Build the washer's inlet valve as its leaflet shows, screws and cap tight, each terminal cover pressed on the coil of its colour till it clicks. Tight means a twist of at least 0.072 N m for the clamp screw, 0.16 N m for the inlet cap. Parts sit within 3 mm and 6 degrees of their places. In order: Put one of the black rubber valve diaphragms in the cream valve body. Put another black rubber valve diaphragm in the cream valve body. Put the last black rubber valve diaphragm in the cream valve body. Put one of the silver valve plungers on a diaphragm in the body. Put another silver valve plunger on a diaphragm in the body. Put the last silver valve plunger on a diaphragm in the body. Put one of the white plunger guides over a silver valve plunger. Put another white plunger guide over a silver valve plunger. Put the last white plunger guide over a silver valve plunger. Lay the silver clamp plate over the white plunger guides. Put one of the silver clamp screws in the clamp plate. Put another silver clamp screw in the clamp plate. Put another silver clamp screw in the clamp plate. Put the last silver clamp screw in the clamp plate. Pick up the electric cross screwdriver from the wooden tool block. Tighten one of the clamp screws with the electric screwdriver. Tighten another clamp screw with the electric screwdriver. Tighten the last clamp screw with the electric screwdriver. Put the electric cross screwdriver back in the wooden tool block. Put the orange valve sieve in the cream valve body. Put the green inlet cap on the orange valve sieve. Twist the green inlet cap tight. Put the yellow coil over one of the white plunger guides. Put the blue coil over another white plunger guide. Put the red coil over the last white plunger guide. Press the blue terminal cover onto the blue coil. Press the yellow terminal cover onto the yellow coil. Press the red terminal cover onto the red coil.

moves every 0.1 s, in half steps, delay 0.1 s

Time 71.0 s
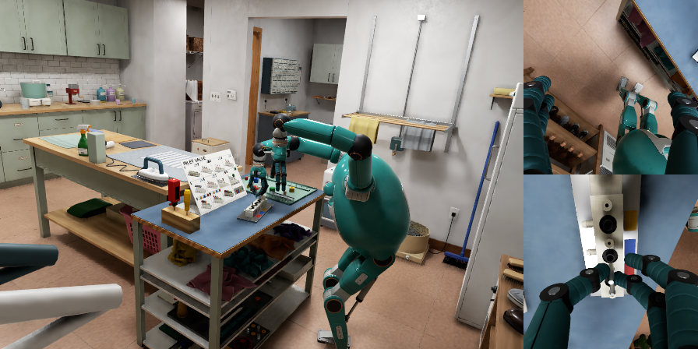C517 R507662698501600499594499466008t500491646i512523646m488508647e553602758 L524607590500600500482500598126t500575645i512426647m488426647e594562567

R500500500
hold
R500502500
R500512500497498500500
R500522500493498498500
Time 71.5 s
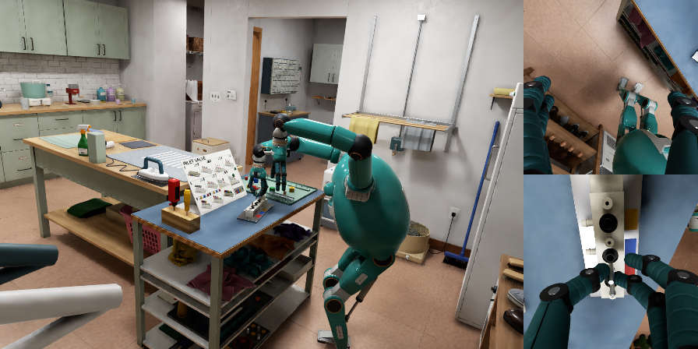C517 R507663698501600499594499466008t500491646i512523646m488508647e553603757 L524607590500600500482500598126t500575645i512426647m488426647e594562567

R501524501
R501522501
R500512500
hold
hold
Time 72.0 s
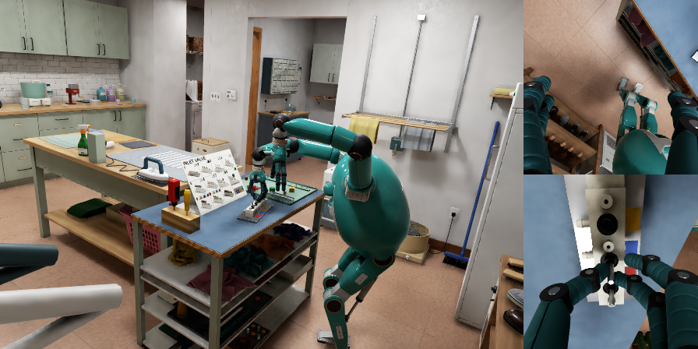C517 R507667698501600496594497467008t500491646i512523646m488508647e553607759 L524607590500600500482500598126t500575645i512426647m488426647e594562567

R500502500
R500504500497500497500
R500508500495502494500
R500508500
R499508499
R499508499
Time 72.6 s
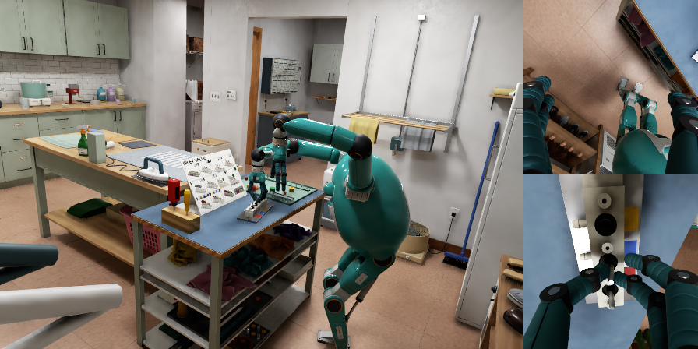C517 R507669698504600493594494466008t500491646i512523646m488508647e553608759 L524607590500600500482500598126t500575645i512426647m488426647e594562567

R500510500
R500510500
R500508500
R500506500
hold
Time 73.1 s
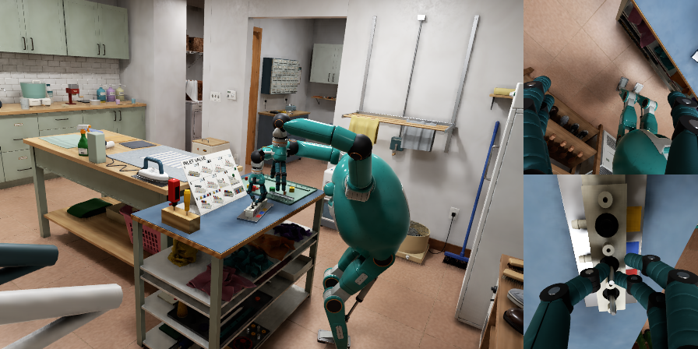C517 R507671698504600494594494466008t500491646i512523646m488508647e553609759 L524607590500600500482500598126t500575645i512426647m488426647e594562567

hold
hold
Rt500483499m500512499
Rt500487497m500510498
Rt500487497m500510498
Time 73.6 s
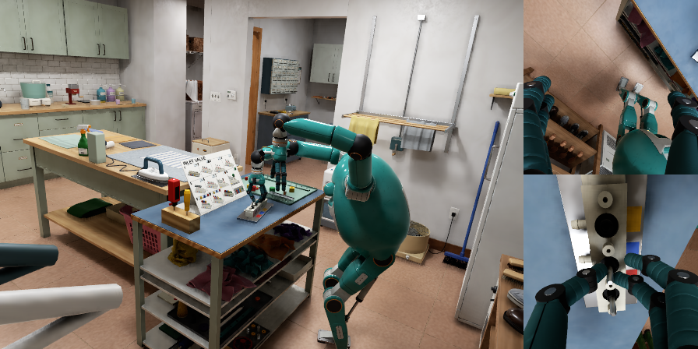C517 R507672698504600494594494466011t500487645i512523646m488509646e553610759 L524607590500600500482500598126t500575645i512426647m488426647e594562567

Rt500495500m500509500
Rt500500502m500504502
Rt500503502m500501502
hold
hold
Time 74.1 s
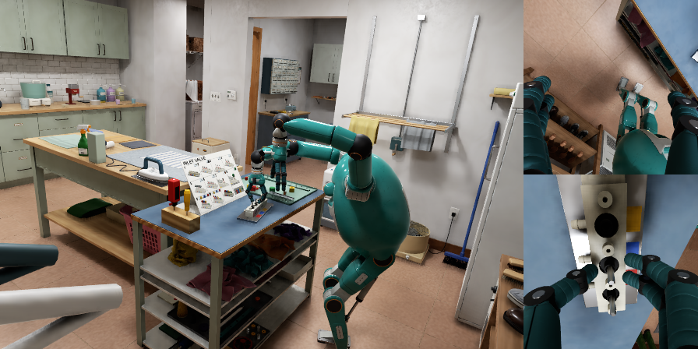C517 R507672698504600494594494467027t500478645i512523646m488520647e553610759 L524607590500600500482500598126t500575645i512426647m488426647e594562567

hold
hold
R500472503t500504500i500496500m500497500
R501448510500502500500e504466507
R510450546500512500500i500496500
R521472587501520499500t500500501i500499500
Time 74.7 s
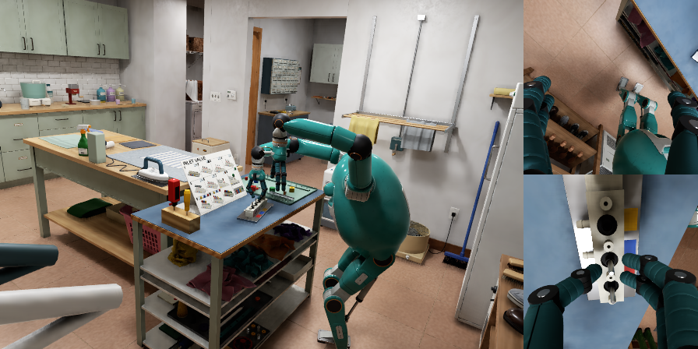C517 R507665700504600493594494465019t500482645i512520646m488517647e553606760 L524607590500600500482500598126t500575645i512426647m488426647e594562567

R526490616503526500500t500505498i500496499m500495498
R528502624501528501500t500500501i500497500m500499500e553492601
R528508627500532500500t500499500e560492597
R528506627501534499500m500502501e566492589
R529508628504534499500t500499500
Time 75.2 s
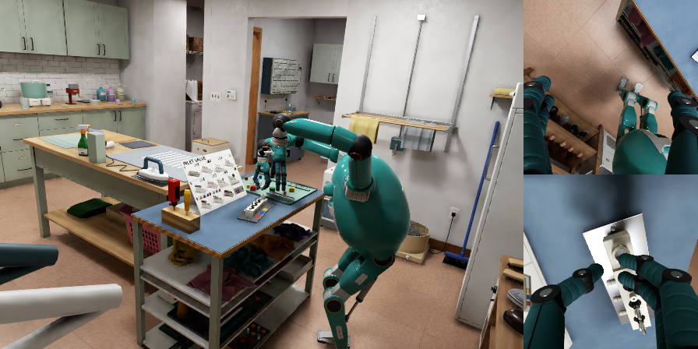C517 R513663731501600494581495442016t500483645i512516646m488516646e565603784 L524607590500600500482500598126t500575645i512426647m488426647e594563567

R528506627503534500500
R528508627501536499500
R528506627501538499500e570494555
R528506624503538500500e572490548
R529508626503536500500e568494541
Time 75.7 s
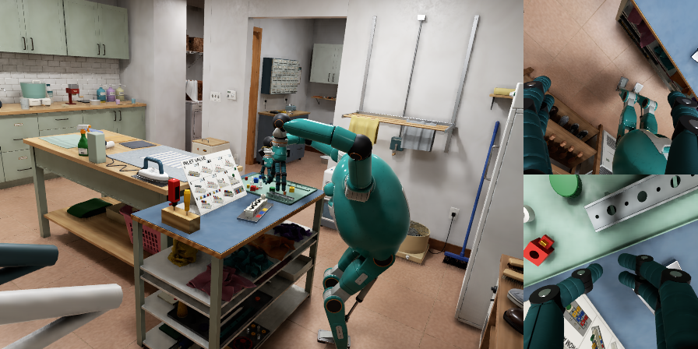C517 R521665766500600496557496418017t500482645i512516646m488516647e584602803 L524607590500600500482500598126t500575645i512426647m488426647e594563567

R528506627503536500500e564492533
R527508628504538499500
R527506628504536499500
R528508627501534499500
R528506627501534499500
